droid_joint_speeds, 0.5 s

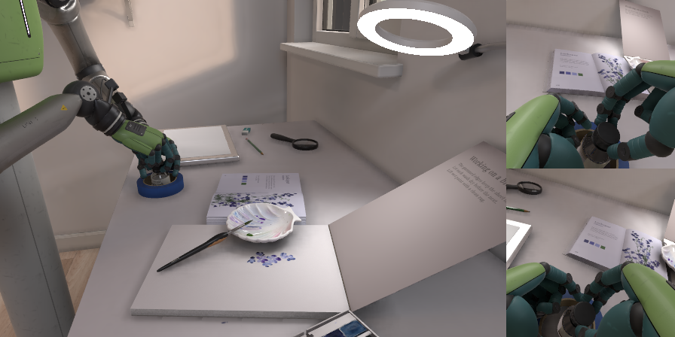R joints 18 15 -66 115 -2 -73 69, 357 102 69, -5 34 -94, 98 17 1, 21, tips 15 28 124, 25 66 125, 6 62 125, -10 43 56, -22 42 51. L joints -23 41 -30 122 -16 -26 105, 351 120 43, 26 -72 -64, -94 -34 0, 40, tips 15 -9 124, 15 -84 125, 6 -44 74, -10 -40 66, -21 -39 60. Camera 788 -635 385, -24 90 -37, 97 24 -3

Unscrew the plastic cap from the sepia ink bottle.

[0.03, -0.03, 0.01, -0.02, 0.04, -0.08, -0.03, 0.95, 0.000, 0.000, 0.000, 0.000, 0.000, 0.000, 0.000, 0.000, 0.000, 0.000, 0.000, 0.000, 0.000, 0.000, 0.000, 0.00, 0.00, 0.00, 0.00, 0.00, 0.00, 0.00, 0.58, 0.000, 0.000, 0.000, 0.000, 0.000, 0.000, 0.000, 0.000, 0.000, 0.000, 0.000, 0.000, 0.000, 0.000, 0.000]
